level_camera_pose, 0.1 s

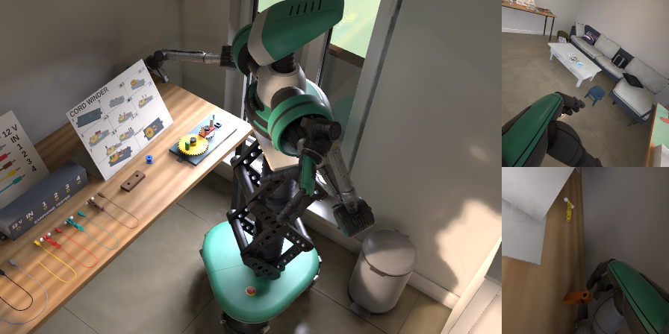R -400 1575 1977, -24 92 31, -89 -8 -44, 17, tips 17 25 106, 17 69 108, 7 43 74, -10 40 66, -21 39 60. L 135 1044 903, -81 53 -24, -37 -15 92, 96, tips 15 12 123, 21 -106 124, 4 -106 125, -13 -107 122, -28 -104 102. Base. Camera 1613, 6 72 69, 100 -8 0
R400894744476592531411492456017t500500500i500500500m500500500r500500500l500500500 L534761476419553476463485592096t500500500i500500500m500500500r500500500l500500500 B500500500

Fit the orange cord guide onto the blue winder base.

R400896744476592531411492456017t500500501i500499500
